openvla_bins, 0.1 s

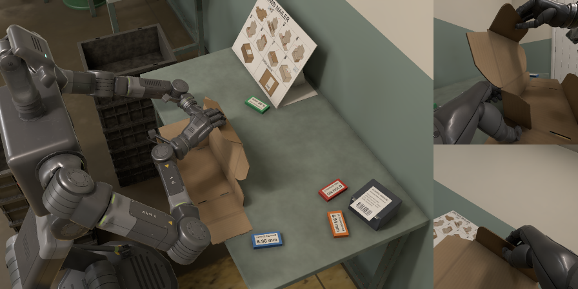R -5 -75 1615, 63 -12 76, 38 -82 -44, 0, tips 17 56 119, 20 69 125, 4 67 125, -12 64 121, -27 67 109. L -45 -18 1845, 13 99 5, -82 8 57, 72, tips 22 -4 123, 22 -92 125, 4 -90 125, -12 -91 122, -27 -91 108. Base. Camera 1415, -3 -65 -76

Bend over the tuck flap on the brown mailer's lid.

127 128 128 128 128 128 0 128 125 130 128 132 129 128 131 129 128 128 128 128 128 128 128 128 128 128 128 128 190 128 127 128 128 128 128 128 128 128 128 128 128 128 128 128 128 128 128
